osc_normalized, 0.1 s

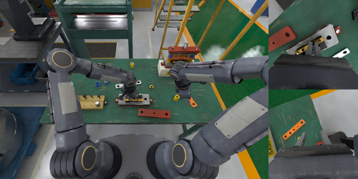R 361 -310 203, -13 -49 -86, -97 26 0, 52. L 430 26 69, 0 0 -100, 60 80 0, 7. Base. Head 0 56. Camera 44 -1 765, 56 0 -83, 0 -100 0

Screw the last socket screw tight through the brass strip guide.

[0.000, 0.000, 0.000, 0.000, 0.000, 0.000, 0.06, 0.000, 0.000, 0.000, 0.001, 0.000, 0.005, 0.68, 0.000, 0.000, 0.000, 0.000, 0.000]
